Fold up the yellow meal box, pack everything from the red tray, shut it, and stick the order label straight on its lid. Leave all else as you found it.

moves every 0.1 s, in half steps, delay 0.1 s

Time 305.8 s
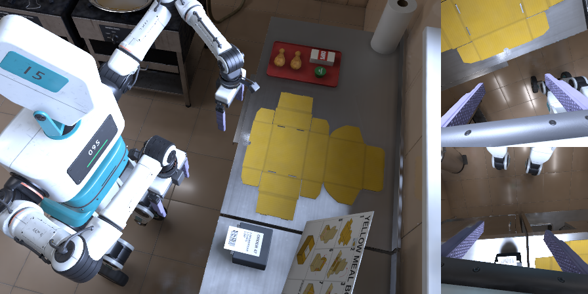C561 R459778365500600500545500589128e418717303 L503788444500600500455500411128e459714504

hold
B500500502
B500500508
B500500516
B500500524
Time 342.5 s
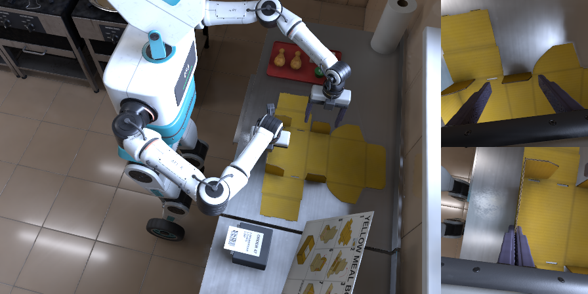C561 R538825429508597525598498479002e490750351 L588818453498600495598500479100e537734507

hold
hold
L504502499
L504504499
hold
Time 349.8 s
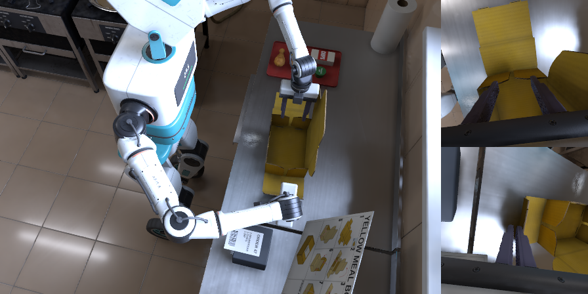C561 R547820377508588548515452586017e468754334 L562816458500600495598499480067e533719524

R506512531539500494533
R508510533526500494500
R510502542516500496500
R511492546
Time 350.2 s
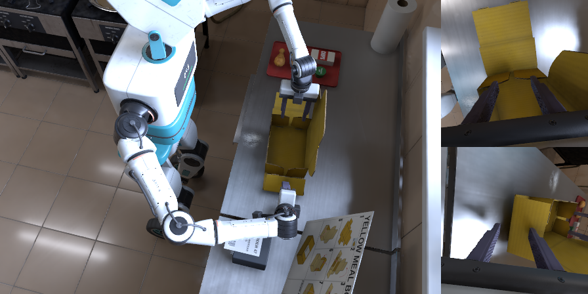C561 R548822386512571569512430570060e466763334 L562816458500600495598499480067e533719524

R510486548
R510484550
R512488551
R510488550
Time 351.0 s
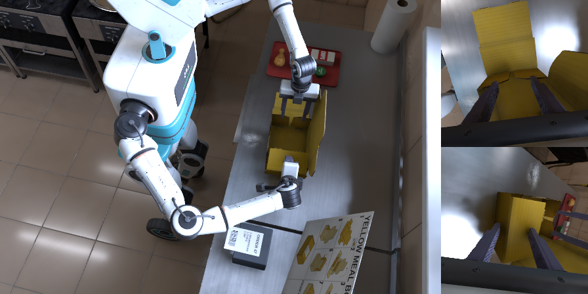C561 R552816407512571569512430570061e472761337 L562816458500600495598499480067e533719524

R507506520459500508494
R504512509447500511500
R501520502441500511500
R500530500439500511500
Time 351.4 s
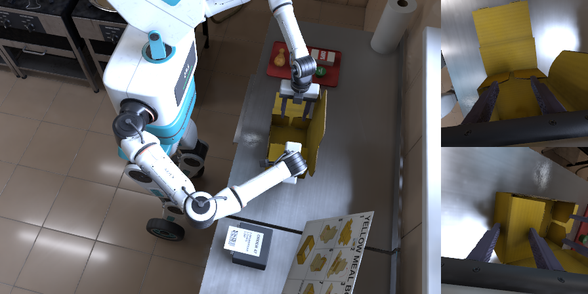C561 R553817412506592537516462591061e485750346 L562816458500600495598499480067e533719524

R501538498441500511500
R503546497452500510493
R503548497467500506473
R499536489483500502500
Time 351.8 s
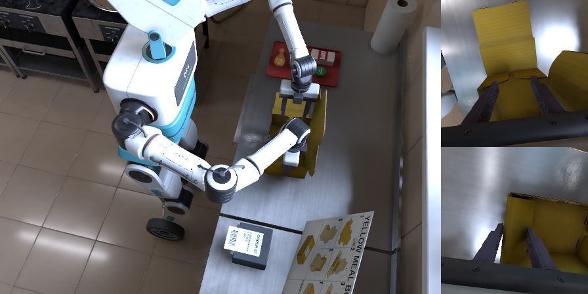C561 R553825410500600504518496598038e495746359 L562816458500600495598499480067e533719524

R498524493498498501490
R497512487502498501490
R498506485502500501490
R497504487499500502490
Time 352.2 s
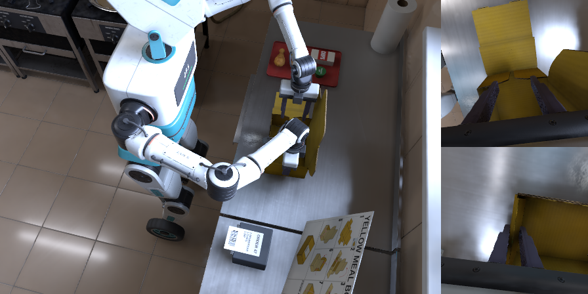C561 R552828408500600499517500599016e497746360 L562816458500600495598499480067e533719524

R498502491499500502500
hold
hold
L496516501497500503508
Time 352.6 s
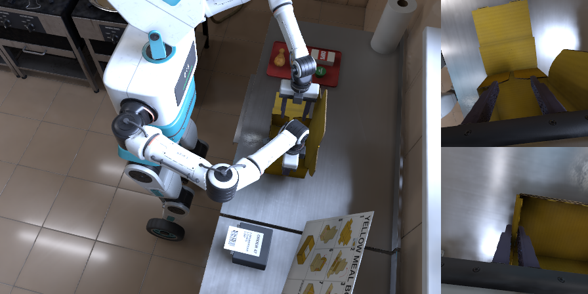C561 R552828407500600500517500599012e496747360 L562816458500600495598499480067e533719524

R498502491493500502500 L492492483480496507500
R500504492489500503500 L488466460460492510500
R499506498491500502500 L488456427448494509500
R498510499 L483468398446498509500
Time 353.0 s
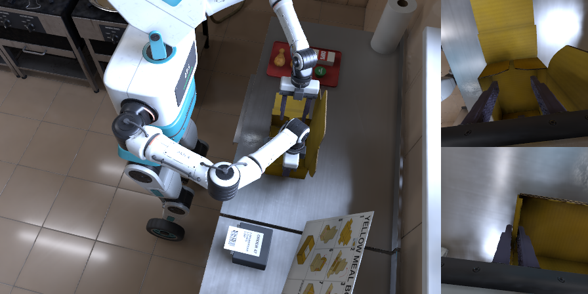C561 R552828406499600495517505598012e497746361 L560811451496597474599500483075e533721531

R500514500498500501500 L481484383452500510500
R500518500 L481492381456500509500e515550483
R500520500 L483500384459500506500e516554469
R500524500 L484506388464500505500e514556462
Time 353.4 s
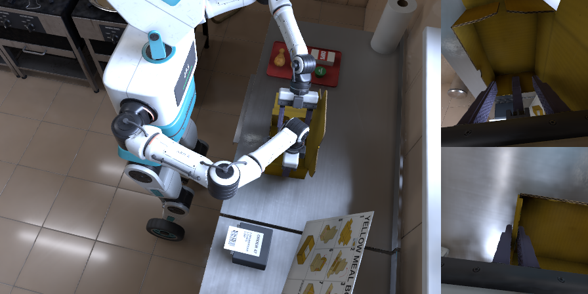C561 R552828406499600495517505598012e497746361 L556808426490581442599500484075e535731533

R499526502e504508507 L485516401474500506500
R498524501 L488522420485500502500
R498522501 L493526455492500500500
R498524501 L500528485
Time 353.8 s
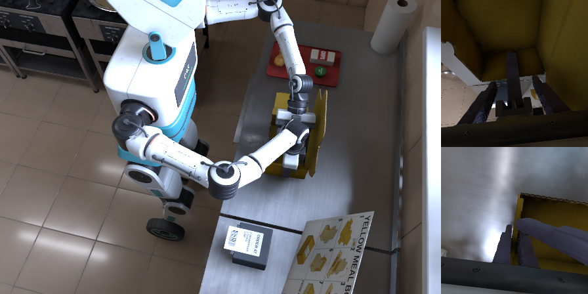C561 R552830406500600495517505598012e497747362 L552812406488570430599500483075e538743522

R498524501 L502528499
R497526503 L502530501
R497528503 L502542501
R497528503 L502550501
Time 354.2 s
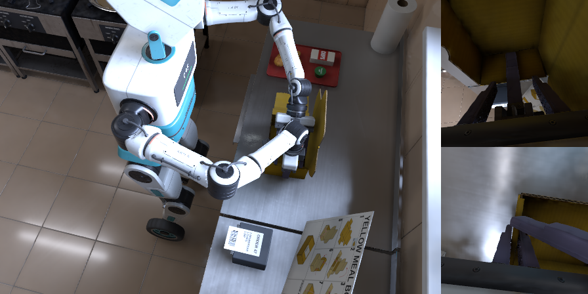C561 R552832406500600495517505598012e497748362 L552814406488568428599500483075e538746523

L501548498
hold
hold
hold
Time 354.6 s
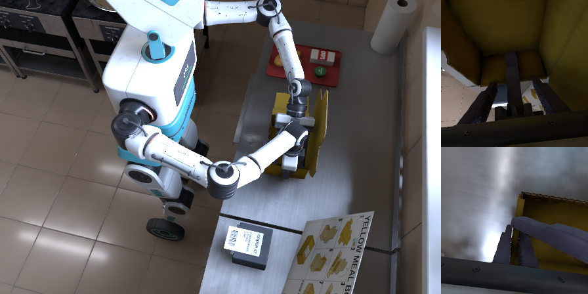C561 R552833406500600495517505598012e497748362 L552814406487567427599501483075e538748523

L502510507
L505478522511500499483
L513460559518500494500
L522470607529500491466
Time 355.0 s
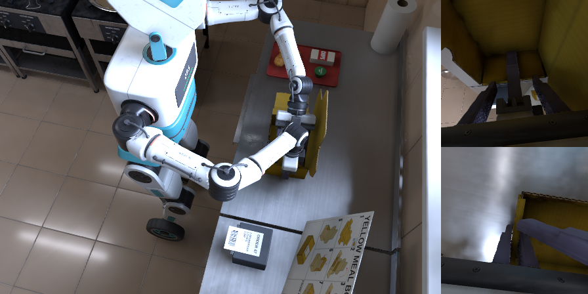C561 R552834406499600496517504598012e497748362 L553811410487571430599501483075e538744524

L523484626533504492500e484432552
L523490626534512490464
L520496615529528485500
L516502604522544479492
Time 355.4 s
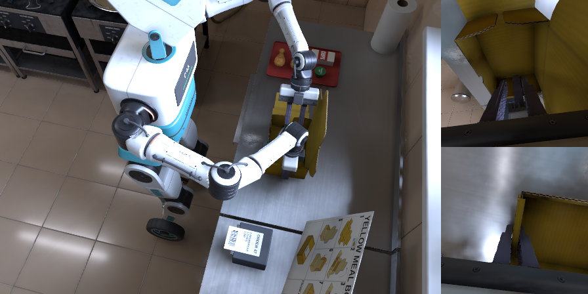C561 R552834406499600495517505598012e498748362 L558808439490587452596496473031e534729538

L515504591516552477500
L513504584514556479492
L514504580514556479500e490492524
L517506579514554477494
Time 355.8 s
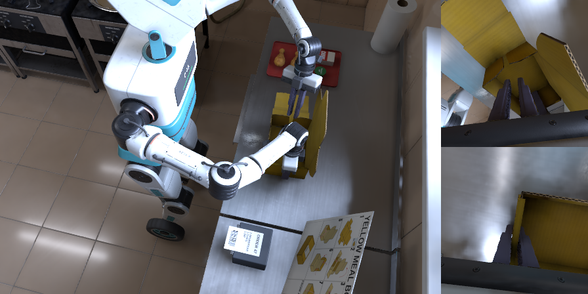C561 R552834406499600495517505598012e497748362 L561808459489593466575486436015e531729545

L515506578514554479500
L514508580514554479492
L516514581514556479500
L518526581515556481500
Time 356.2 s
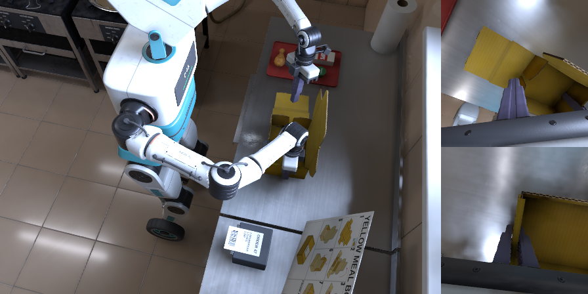C561 R552834406499600495517505598012e497748362 L564810477494598480539484409000e528729552

L518548583516554486500e490510522
L516568587518554488500
L518580589519554491500
L515580585520550493500
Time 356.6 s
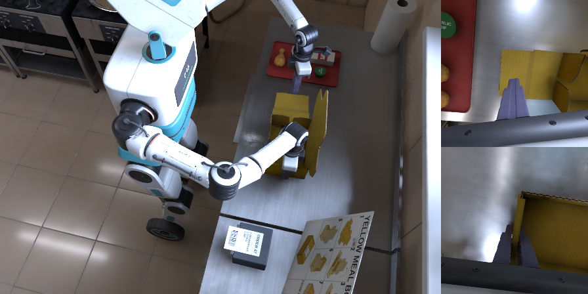C561 R552834406499600495517505598012e497748362 L567823496498600494497494400000e526733557

L509550552514530495500
L504516516
hold
L501502498500500500500
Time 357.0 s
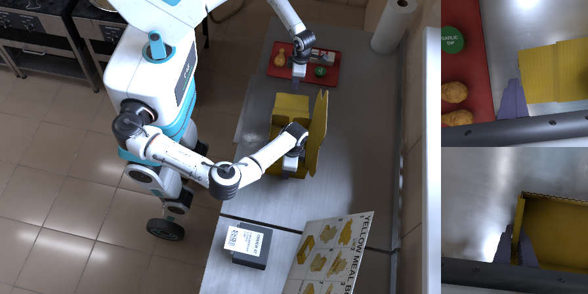C561 R552834406499600495517505598012e497748362 L568830503500600500484500401000e526736558

hold
hold
L500512500
L500524500
L500528500
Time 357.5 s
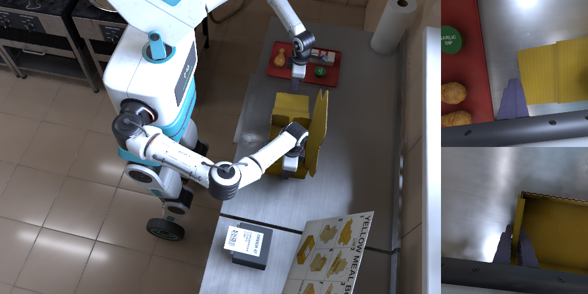C561 R552834406499600495517505598012e497748362 L568832502500600500484500401000e526736558

L501526498
L500516492
L498504485
L498494483498500501500
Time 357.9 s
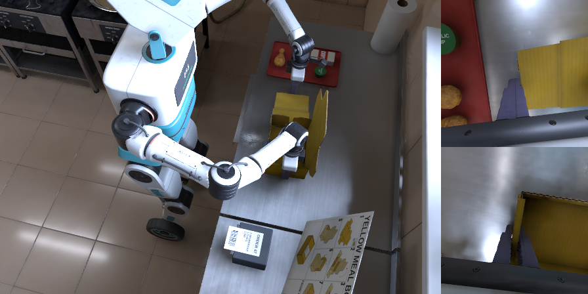C561 R552834406499600495517505598012e498748362 L568835502500600501484501401000e527738556

L499482487496500501500e498488501
L500468485492500500500e494482507
L499462481489500501500
L496454474478500505500
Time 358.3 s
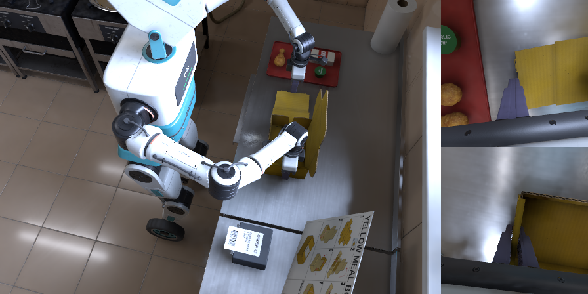C561 R552834406499600495517505598012e497748362 L568830500499600497484497401000e526735558

L495452465467500506500
L493458455454500509500
L492468444444500510510
L491488440440500509500
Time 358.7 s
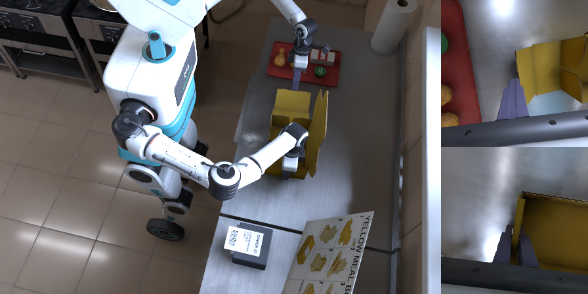C561 R552834406499600495517505598012e497748362 L566820492494594466485466407000e520739567

L492502444444500508539
L495508457452500508500
L496510468463498507540
L496508468474498504533
